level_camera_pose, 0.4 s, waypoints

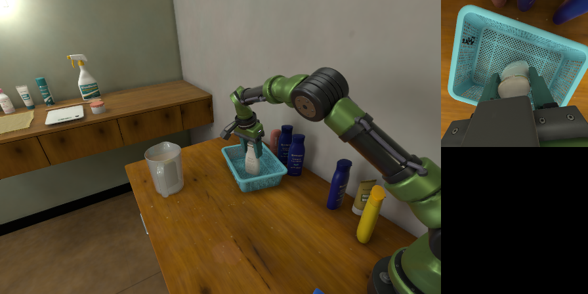R 93 434 726, 19 97 18, 69 0 -72, 46. Camera 532, -3 49 87, 100 5 0
R523609431519597518569500428046

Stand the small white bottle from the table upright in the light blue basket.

R523609431519597518569500428076
